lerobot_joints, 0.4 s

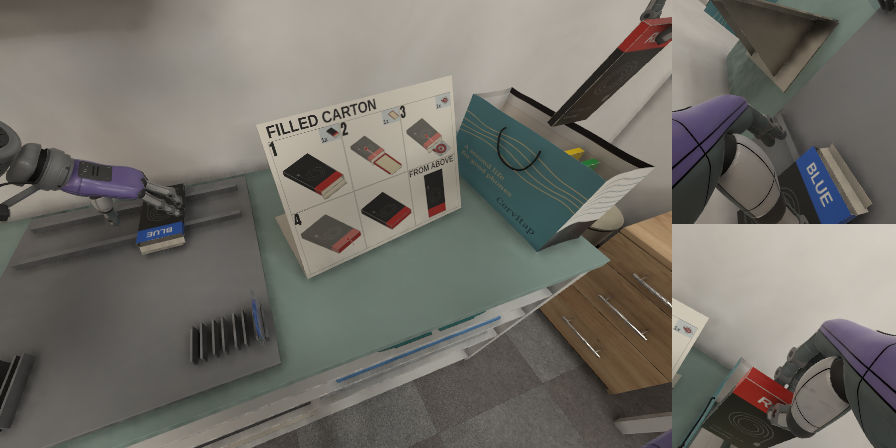R joints 115 91 -52 72 96 -76 -20, 450 -607 381, 24 0 -97, 97 1 24, 8, tips 16 34 124, 24 58 125, 6 58 125, -10 43 55. L joints 95 37 -59 56 101 -74 -86, 633 215 95, 22 0 -97, 1 100 0, 96, tips 15 10 124, 24 -103 125, 6 -104 126, -10 -40 66. Torso joints 412. Base. Head -19 49. Camera 166 -26 489, 62 -21 -76, -32 -95 0
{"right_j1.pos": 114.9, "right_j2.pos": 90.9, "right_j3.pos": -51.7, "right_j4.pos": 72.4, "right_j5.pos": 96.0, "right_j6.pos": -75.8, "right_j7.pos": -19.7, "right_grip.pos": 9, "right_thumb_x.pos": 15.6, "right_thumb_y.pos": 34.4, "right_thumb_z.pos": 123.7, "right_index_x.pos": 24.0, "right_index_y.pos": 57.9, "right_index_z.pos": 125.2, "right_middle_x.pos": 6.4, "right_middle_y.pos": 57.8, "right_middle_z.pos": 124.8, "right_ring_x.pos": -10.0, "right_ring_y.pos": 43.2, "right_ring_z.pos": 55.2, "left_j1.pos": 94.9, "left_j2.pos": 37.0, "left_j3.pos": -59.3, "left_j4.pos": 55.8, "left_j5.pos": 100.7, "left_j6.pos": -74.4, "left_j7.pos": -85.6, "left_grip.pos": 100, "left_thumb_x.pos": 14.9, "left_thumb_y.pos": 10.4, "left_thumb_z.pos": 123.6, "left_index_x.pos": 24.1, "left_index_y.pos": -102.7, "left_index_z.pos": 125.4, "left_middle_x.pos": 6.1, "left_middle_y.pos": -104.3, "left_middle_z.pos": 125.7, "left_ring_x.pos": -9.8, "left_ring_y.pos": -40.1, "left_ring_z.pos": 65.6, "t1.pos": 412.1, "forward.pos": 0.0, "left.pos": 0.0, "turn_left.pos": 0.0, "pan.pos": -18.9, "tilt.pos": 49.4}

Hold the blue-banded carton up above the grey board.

{"right_j1.pos": 114.9, "right_j2.pos": 90.9, "right_j3.pos": -51.7, "right_j4.pos": 72.4, "right_j5.pos": 96.0, "right_j6.pos": -75.8, "right_j7.pos": -19.7, "right_grip.pos": 0, "right_thumb_x.pos": 18.1, "right_thumb_y.pos": 53.4, "right_thumb_z.pos": 116.6, "right_index_x.pos": 21.6, "right_index_y.pos": 48.0, "right_index_z.pos": 121.3, "right_middle_x.pos": 5.3, "right_middle_y.pos": 48.8, "right_middle_z.pos": 120.2, "right_ring_x.pos": -10.0, "right_ring_y.pos": 42.8, "right_ring_z.pos": 55.6, "left_j1.pos": 94.9, "left_j2.pos": 37.0, "left_j3.pos": -59.3, "left_j4.pos": 55.8, "left_j5.pos": 100.7, "left_j6.pos": -74.4, "left_j7.pos": -85.6, "left_grip.pos": 100, "left_thumb_x.pos": 14.9, "left_thumb_y.pos": 10.2, "left_thumb_z.pos": 123.7, "left_index_x.pos": 24.2, "left_index_y.pos": -104.2, "left_index_z.pos": 125.2, "left_middle_x.pos": 6.0, "left_middle_y.pos": -103.8, "left_middle_z.pos": 125.7, "left_ring_x.pos": -9.8, "left_ring_y.pos": -40.0, "left_ring_z.pos": 65.3, "t1.pos": 412.1, "forward.pos": 0.0, "left.pos": -6.8, "turn_left.pos": 0.0, "pan.pos": -18.9, "tilt.pos": 49.3}
